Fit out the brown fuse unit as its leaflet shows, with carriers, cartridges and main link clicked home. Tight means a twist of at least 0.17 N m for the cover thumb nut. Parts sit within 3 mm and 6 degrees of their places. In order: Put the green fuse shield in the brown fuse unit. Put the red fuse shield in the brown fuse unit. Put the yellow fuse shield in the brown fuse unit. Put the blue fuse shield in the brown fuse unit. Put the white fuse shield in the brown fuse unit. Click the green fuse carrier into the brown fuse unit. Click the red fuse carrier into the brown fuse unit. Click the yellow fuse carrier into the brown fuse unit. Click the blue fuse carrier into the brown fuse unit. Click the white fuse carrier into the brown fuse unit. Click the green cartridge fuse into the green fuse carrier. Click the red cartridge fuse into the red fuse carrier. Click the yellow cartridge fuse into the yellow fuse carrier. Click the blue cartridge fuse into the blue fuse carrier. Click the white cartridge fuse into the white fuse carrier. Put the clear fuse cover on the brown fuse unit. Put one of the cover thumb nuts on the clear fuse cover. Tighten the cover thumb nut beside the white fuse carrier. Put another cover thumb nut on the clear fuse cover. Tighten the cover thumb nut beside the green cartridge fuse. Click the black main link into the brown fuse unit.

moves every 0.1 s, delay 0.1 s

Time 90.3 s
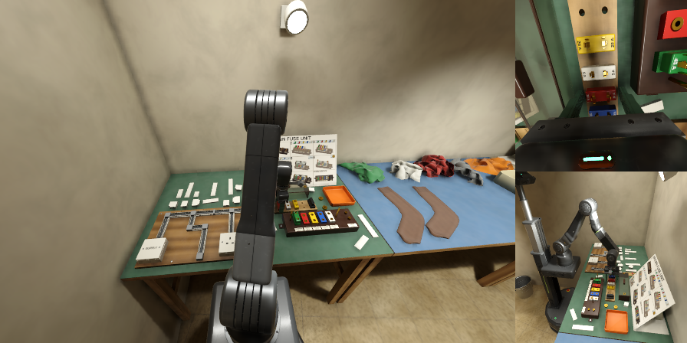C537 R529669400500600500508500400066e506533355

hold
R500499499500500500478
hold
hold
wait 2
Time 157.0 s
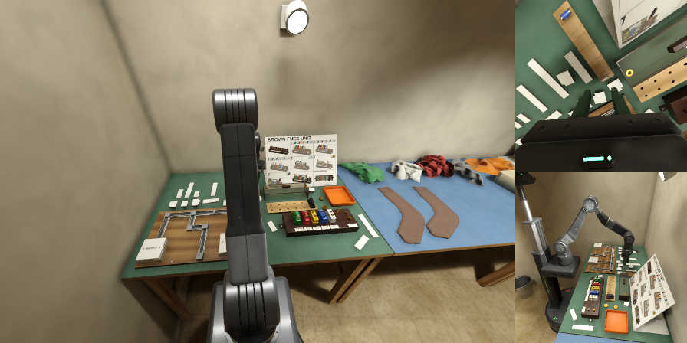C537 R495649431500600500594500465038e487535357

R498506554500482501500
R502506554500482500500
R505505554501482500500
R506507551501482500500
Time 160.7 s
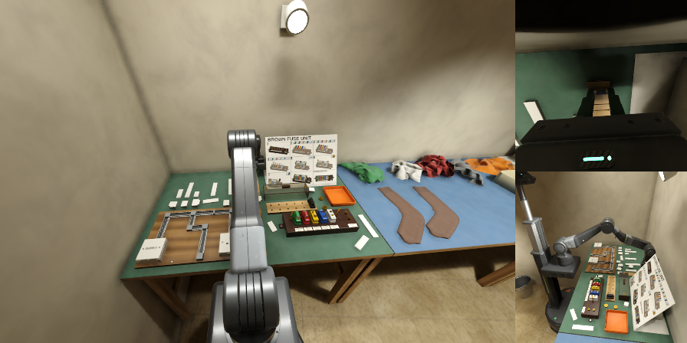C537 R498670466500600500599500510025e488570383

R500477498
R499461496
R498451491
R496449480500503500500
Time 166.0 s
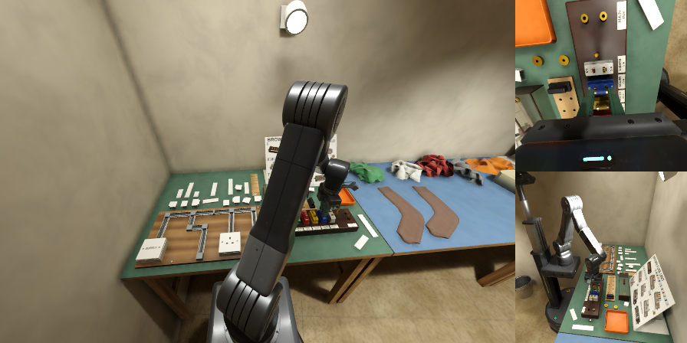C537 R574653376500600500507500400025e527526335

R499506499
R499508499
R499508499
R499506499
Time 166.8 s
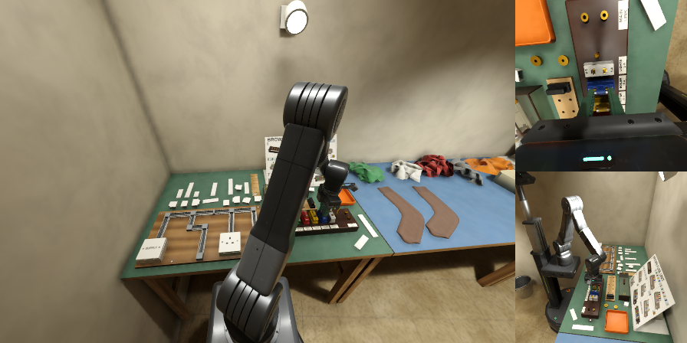C537 R575654376500600500508500400025e528526336

R499499499500500500510
R499499499500500500508
hold
hold
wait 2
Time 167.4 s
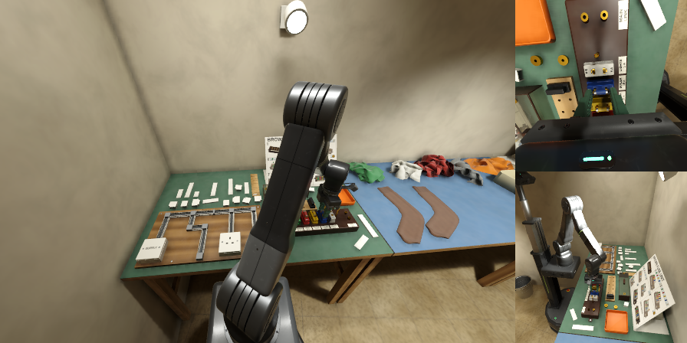C537 R574654376500600500508500400033e528526336

hold
R499490500
R497482501
R489475505500496500503
R478475511500491500500
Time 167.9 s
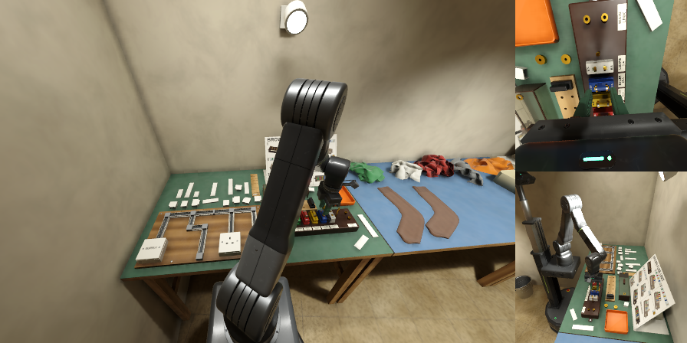C537 R573648378500600500510500400033e525524333

R466485519500483500500
R458498524500476500500
R454506526500472500500
R453507526500472500500
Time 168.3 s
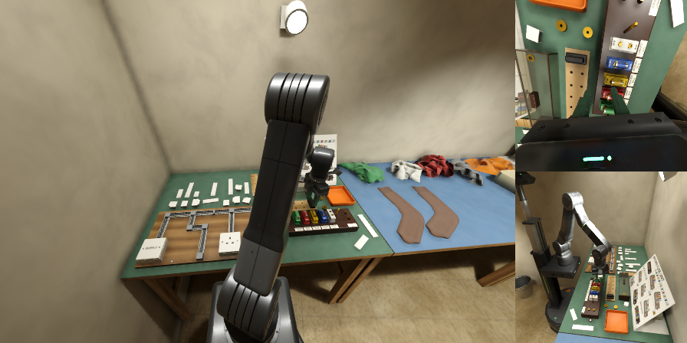C537 R557645387500600500540500409036e516522335

R454507526500472500500
R454507526501472501500
R454508526501472501500
R454507526500473500500
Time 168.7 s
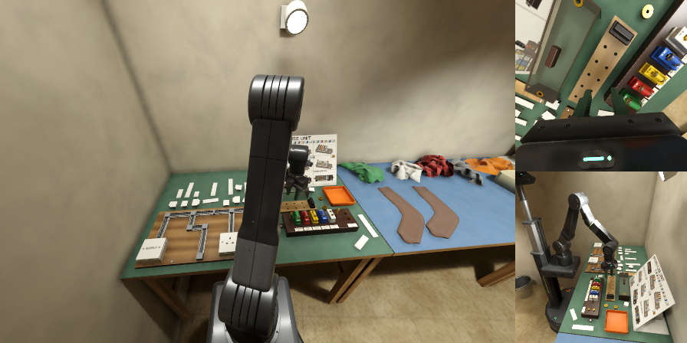C537 R537649399500600500574500433036e507524341

R454507526500473500500
R454507526500472501500
R454507526500472501500
R454507526501472500500
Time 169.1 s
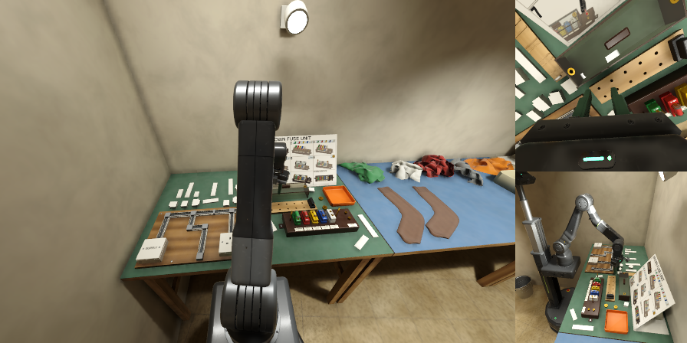C537 R518652411500600499595500468036e498528349

R454507526501473500500
R457508524500474501500
R466511519500480501500
R478515512501487500500
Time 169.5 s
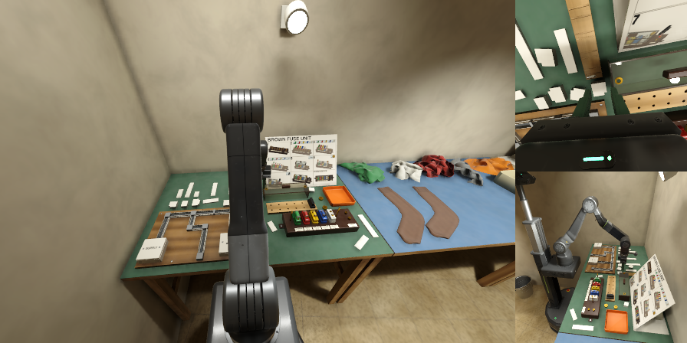C537 R501656422500600499600500505036e490534355

R489515505501494500500
R497514501
R501509500
R501504499
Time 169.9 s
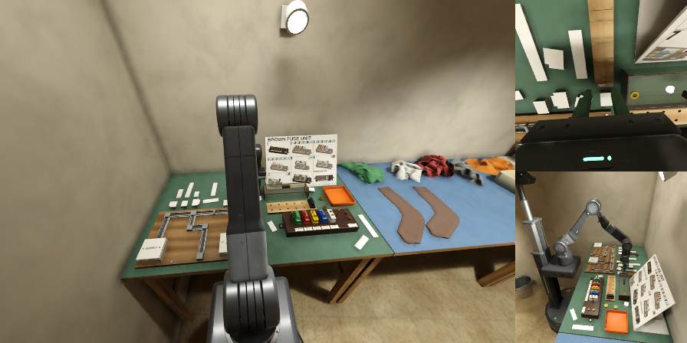C537 R498662423500600500599500510036e488537359

hold
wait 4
R501500499
hold
hold
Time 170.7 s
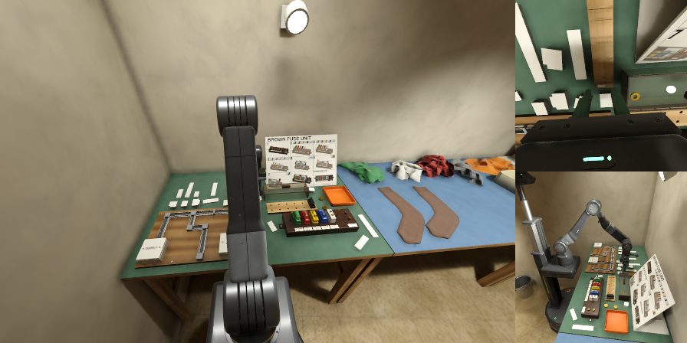C537 R498663423500600500600500510036e488537359

hold
R501508499500499500500
R501516499500498500500
R501519499
R500516499
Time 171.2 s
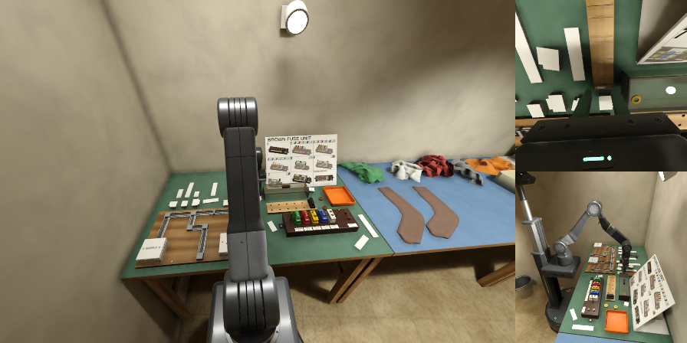C537 R498667423500600500599500512036e488540362

R500511499
R500504499
hold
hold
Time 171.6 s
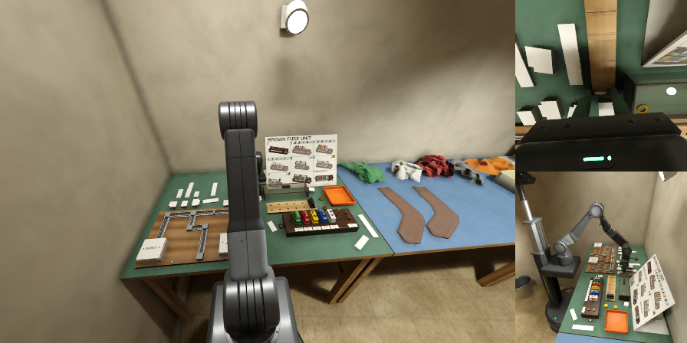C537 R498671423500600500599500512036e488542364

R500500499500500500483
hold
hold
hold
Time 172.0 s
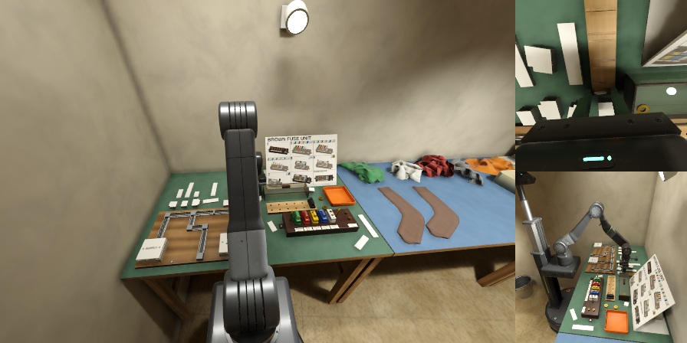C537 R498671423500600500599500512025e488542364

hold
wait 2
R500499500500500500495
hold
R500499499
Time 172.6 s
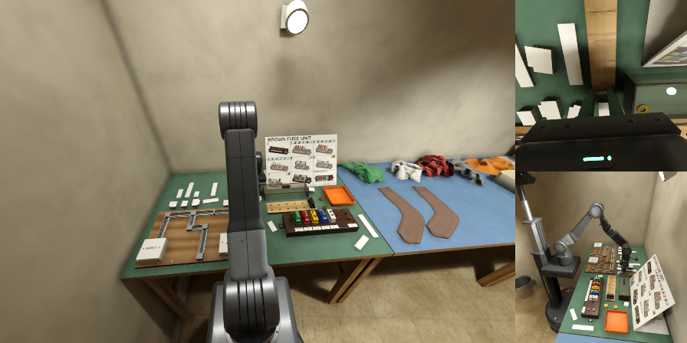C537 R498671423500600500599500512022e488542364

hold
R500498499
R500490499
R501480499
R504465497
R508454495
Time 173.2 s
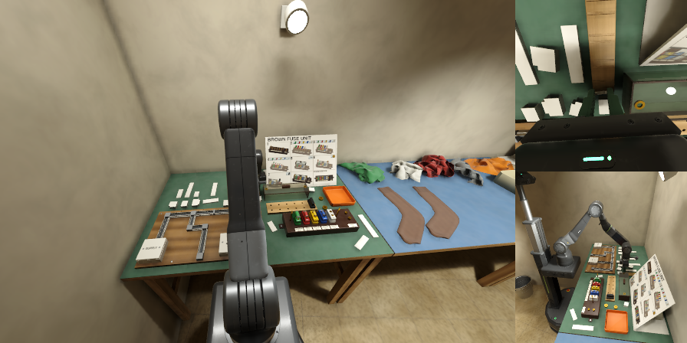C537 R499666423500600500599500512022e488537359

R515450491
R523453487500503500500
R533462483500513500500
R540471479500523500500
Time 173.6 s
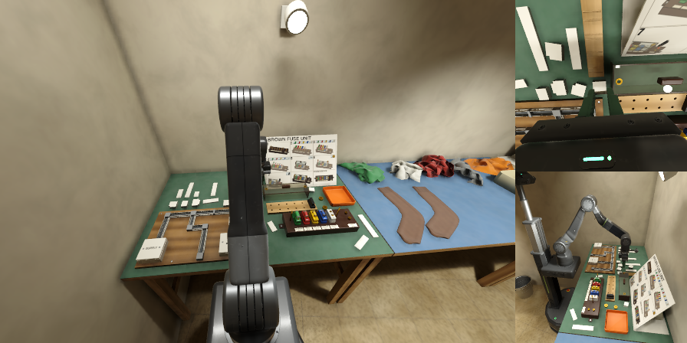C537 R506645419500600501600500508022e494527347

R545482476499527500500
R548489475499528500500
R549496475500528500500
R549499474500528500500
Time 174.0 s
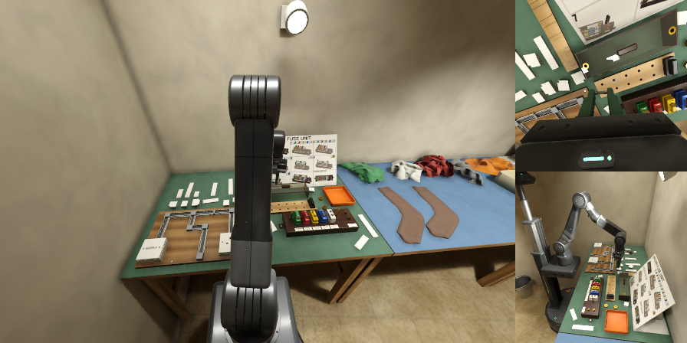C537 R526639409499600500595501468022e503523339

R549500473500528499500
R549499474500529499500
R548499474500529499500
R548500474500528500500
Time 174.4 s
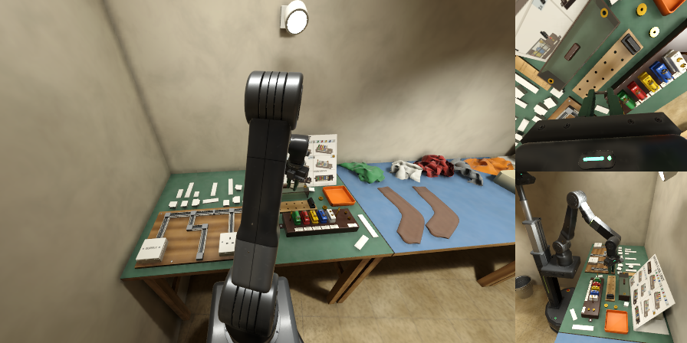C537 R547639398500600500573501432022e511521335

R548500474500528500500
R549500474499528499500
R549500474499528499500
R547502475500527500500
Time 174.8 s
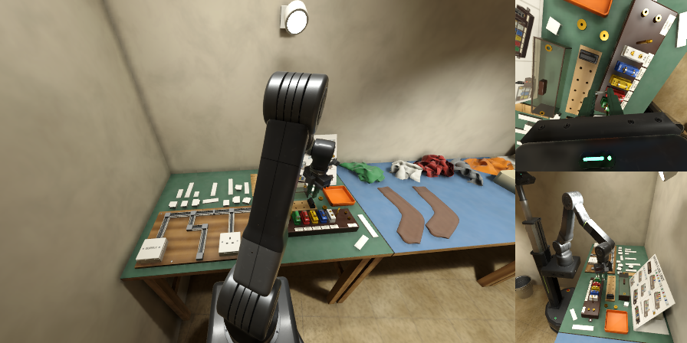C537 R567639387500600500539500408022e521522332

R542510477500523500500
R535520481500518499500
R521527488500510499500
R508527495500504499500
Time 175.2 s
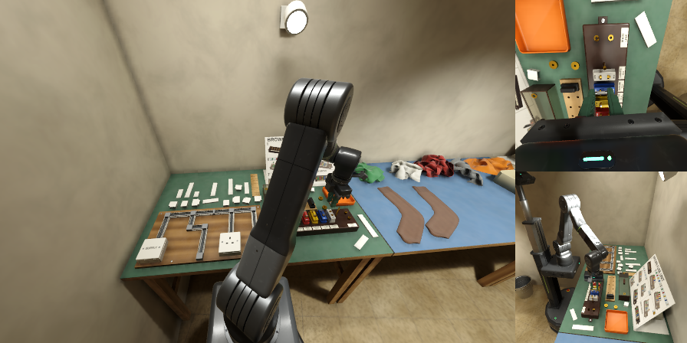C537 R584645378499600500508500400022e531526334

R500518498
R499509499
hold
hold
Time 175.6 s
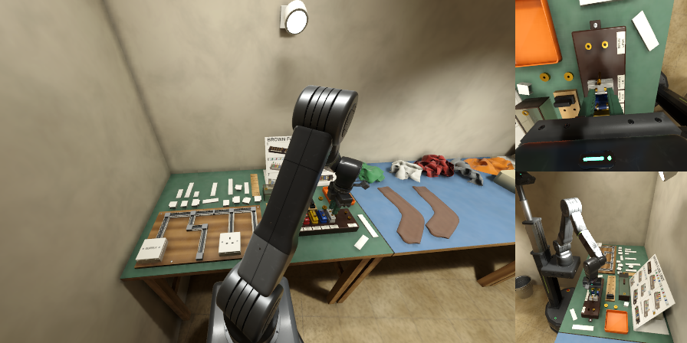C537 R585652377500600500507500400022e533529336

hold
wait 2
R498499499
hold
hold
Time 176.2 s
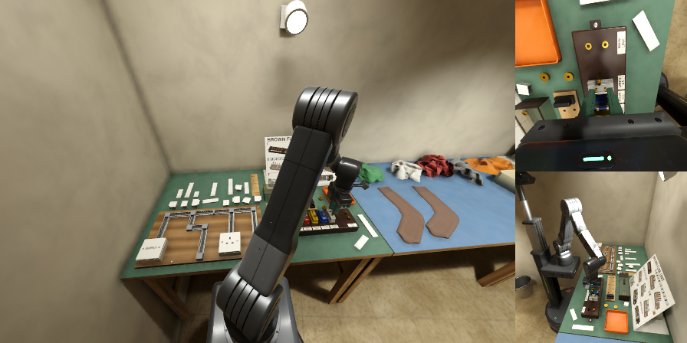C537 R585652377500600500507500400022e533528336

hold
R498502500
R497504499
R497505499
R498504499
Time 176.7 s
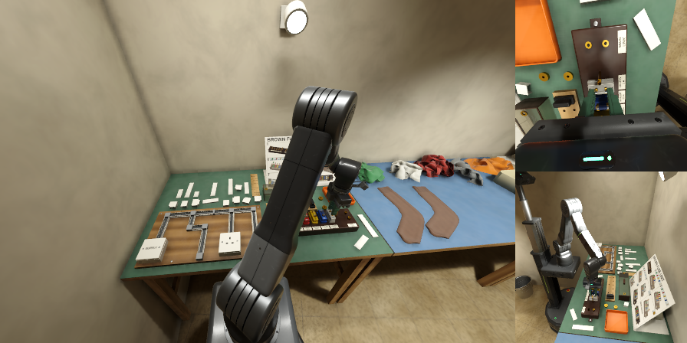C537 R584653377500600500507500400022e533529337

R499503499
R499502499500500500510
R499501499500500500508
hold
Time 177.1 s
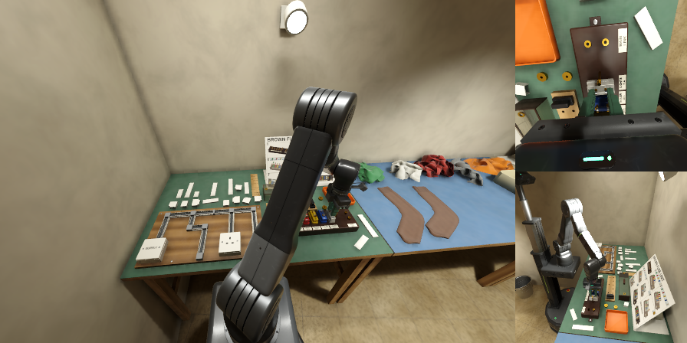C537 R584655377500600500507500400022e533529337

hold
hold
hold
hold
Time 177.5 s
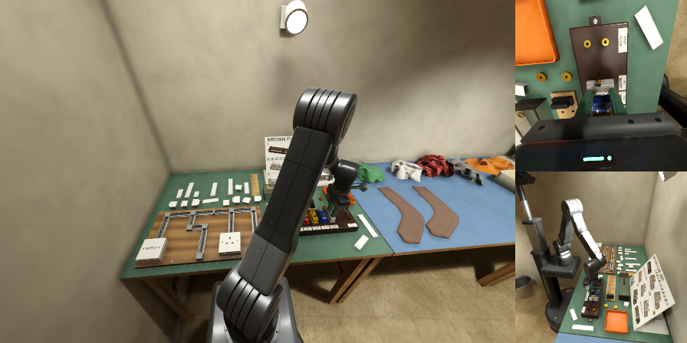C537 R584655377500600500507500400030e533529337

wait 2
R499495500
R500491498
R501492492
R502496486
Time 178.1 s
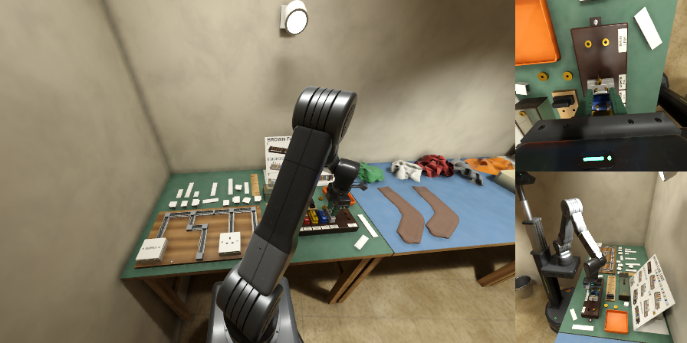C537 R584653377500600500507500400030e533528336

R501500486
R500502491
R500505496
R500507498
